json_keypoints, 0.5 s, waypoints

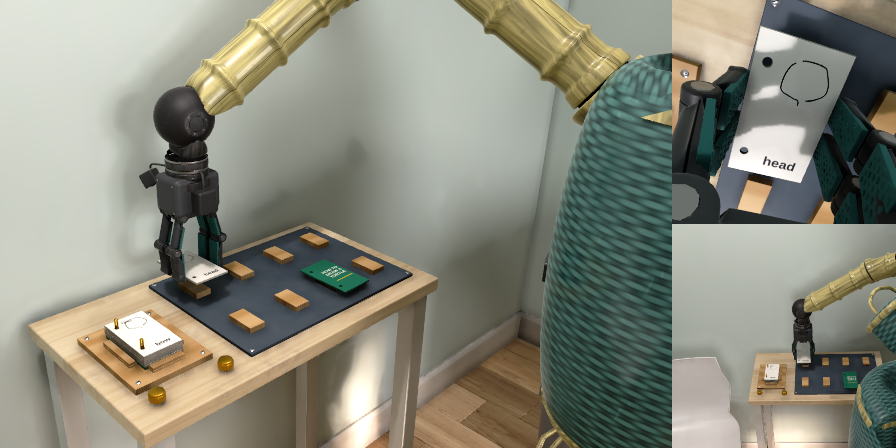R 723 101 62, 1 1 -100, -29 -96 -1, 59. Camera 119 872 551, 38 -83 -40, -90 -43 3
{"arm": {"points": [721.9, 100.1, 182.2, 734.4, 138.7, 62.5, 711.3, 63.1, 61.9]}}

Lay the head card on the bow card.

{"arm": {"points": [695.8, 197.3, 185.3, 707.0, 231.5, 65.5, 686.6, 164.2, 65.1]}}
